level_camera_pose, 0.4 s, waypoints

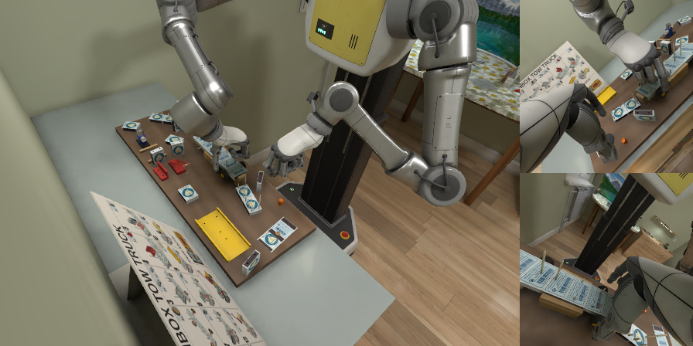R -40 604 654, 1 100 1, 86 -1 51, 60, tips 10 -1 134, 16 103 135, 7 47 79, -11 43 70. L 102 551 562, 0 100 0, 88 0 47, 22, tips 15 -24 122, 17 -78 123, 7 -47 80, -10 -43 71. Base. Camera 1535, 5 70 71, 100 -7 0
R490651413501600501586499551060t500500500i500500500m500500500r500500500 L525638390500600500588500547022t500500500i500500500m500500500r500500500 B500500500

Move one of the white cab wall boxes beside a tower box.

R480643418502600500599498511060i500501500m500500501 L525638391500600500588500547022
